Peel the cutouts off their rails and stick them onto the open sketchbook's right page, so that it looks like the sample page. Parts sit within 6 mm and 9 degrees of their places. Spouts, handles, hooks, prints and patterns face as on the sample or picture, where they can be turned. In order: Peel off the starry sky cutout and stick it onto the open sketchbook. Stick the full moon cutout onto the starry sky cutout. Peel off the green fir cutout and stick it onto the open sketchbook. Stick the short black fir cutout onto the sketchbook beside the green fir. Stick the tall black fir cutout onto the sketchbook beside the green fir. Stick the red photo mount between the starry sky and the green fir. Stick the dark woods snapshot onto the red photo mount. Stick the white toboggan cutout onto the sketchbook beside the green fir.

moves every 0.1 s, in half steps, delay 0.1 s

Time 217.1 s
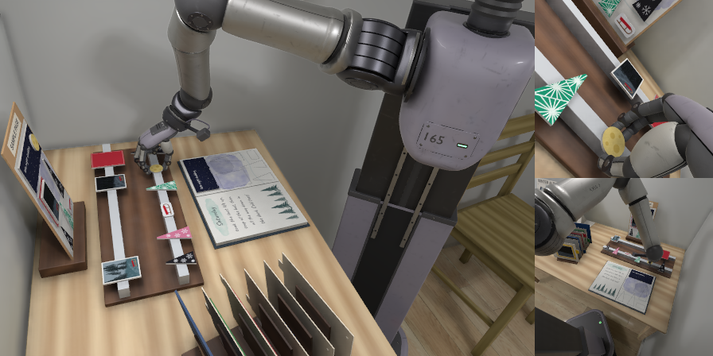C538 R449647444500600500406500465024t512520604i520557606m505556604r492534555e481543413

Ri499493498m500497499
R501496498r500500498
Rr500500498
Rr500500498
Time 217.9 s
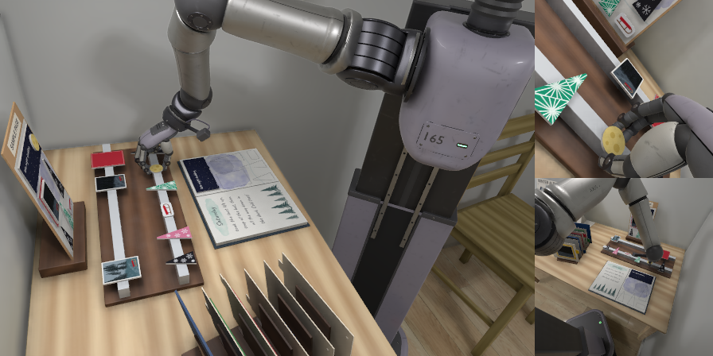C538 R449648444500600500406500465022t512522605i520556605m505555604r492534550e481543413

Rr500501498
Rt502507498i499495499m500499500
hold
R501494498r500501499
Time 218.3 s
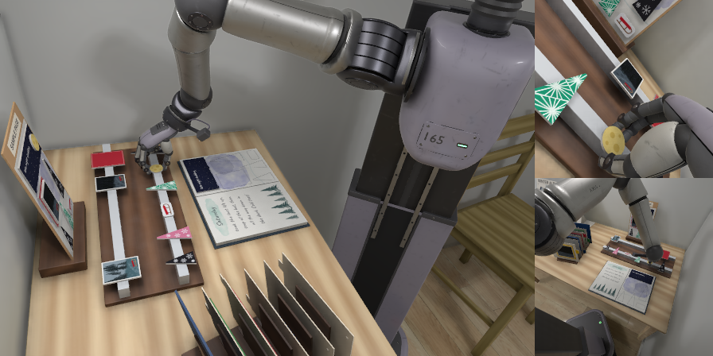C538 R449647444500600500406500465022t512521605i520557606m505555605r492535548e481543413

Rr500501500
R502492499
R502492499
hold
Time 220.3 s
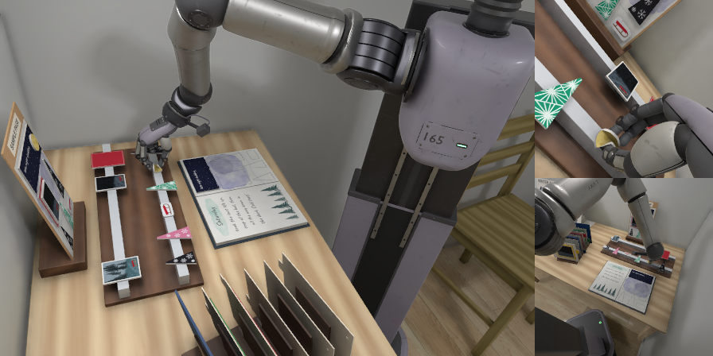C538 R449645444500600500406500466011t513528604i520552605m505552604r492537547e481542412

R502472499t499499500i500500499m500501500r500499502
R502476499t499499500r500499503
R502478499t499499500m500501500r500499503
R502486501i500499500r500499503
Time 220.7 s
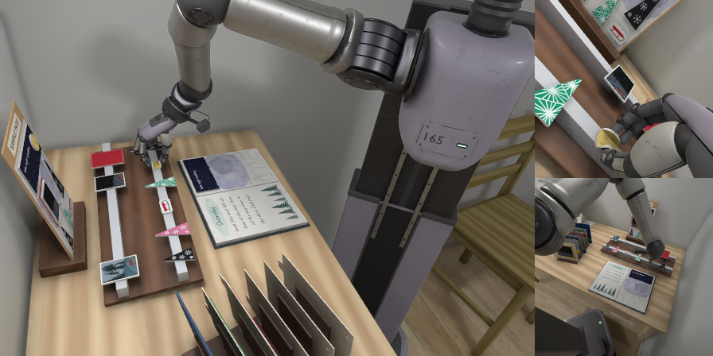C538 R449642443500600500406500465016t513525604i520554605m505554605r492535549e482540410

Rm500499500r500499503
Rt500502500i500498500m500499500
hold
Ri499497499m500499500
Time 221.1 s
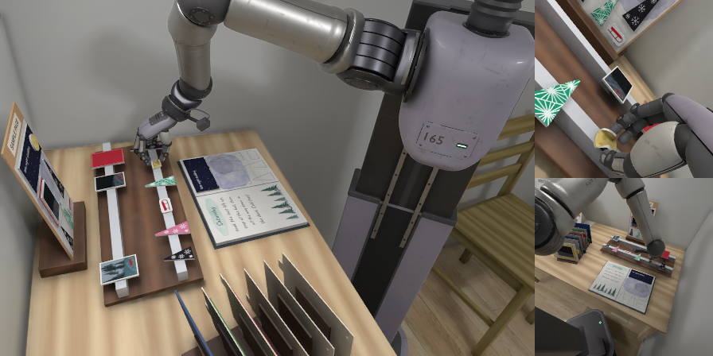C538 R449641443500600500406500465017t513525604i520554606m505554605r492534552e482540409

hold
hold
R502498501
R502502501t499501500i500498500r500500501
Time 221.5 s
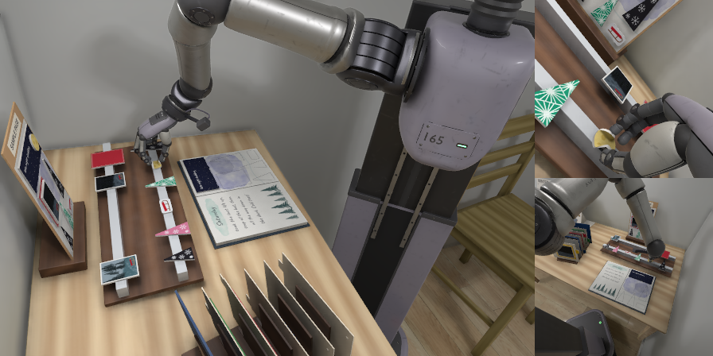C538 R449641444500600500406500465016t513525605i520553605m505553605r492534553e482540409

R504506501
R504508501
R504506501m500501500r500500501
R504506501t499501499
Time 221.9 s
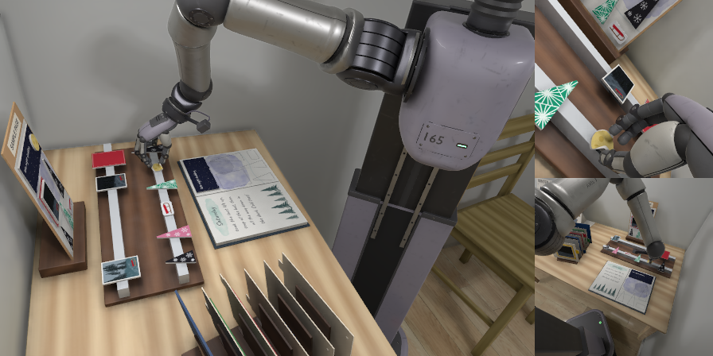C538 R449643444500600500406500465016t513524605i520553606m505553605r492534554e482541410

hold
R502506499t499501500i500502500r500500501
R504506501497500510500t499501500
R504506499493500519500
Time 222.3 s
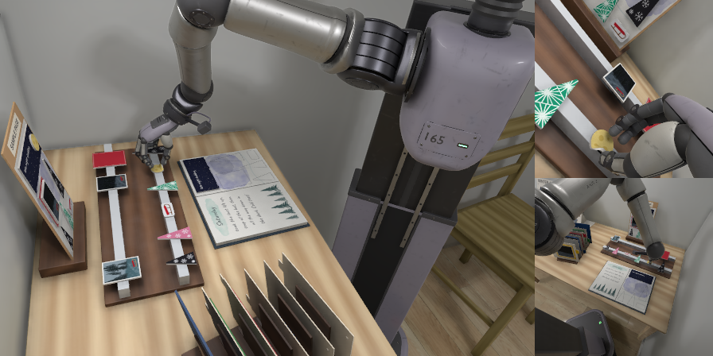C538 R450644444499600500406500465018t512523605i520553606m505554605r492534555e481541411

R508504500491500527500t500503499
R508502500487500532500
R510500503486500536500t501504499
R510500503486500538500t501504499
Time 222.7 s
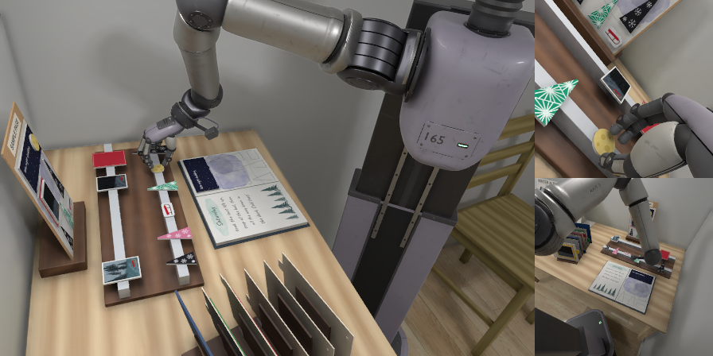C538 R450644444486599495407485466019t512522605i520554606m505554605r492534555e480543415

R510502501488500536500t501505499
R508502500489500532500
R506502500492500523500t501505499
R502500499t502505499
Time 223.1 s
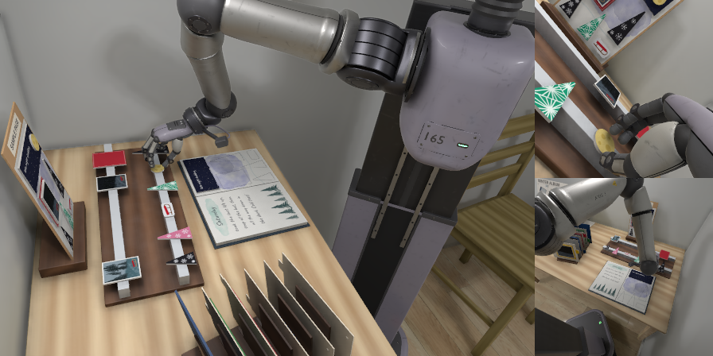C538 R451644445468594489412466467018t512523605i520554606m505554605r492534555e480548422

hold
hold
hold
R499496496502500492500
R497494495507500483500t502505499
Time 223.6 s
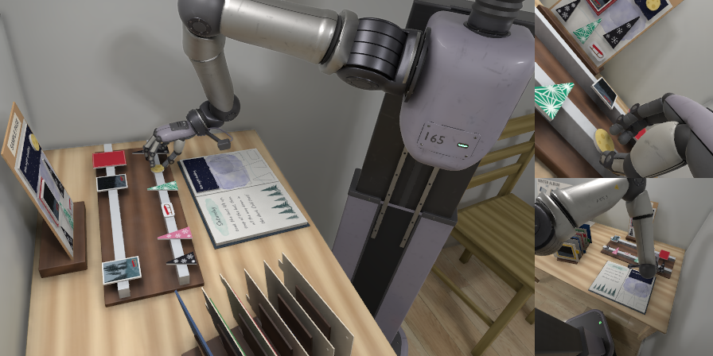C538 R451644445465593487413462468017t512524604i520554606m505554605r492534555e480549424

R495490495512500472500
R491488494514502462500e506460446
R490492491516502457500e508458446
R490496491516502455500
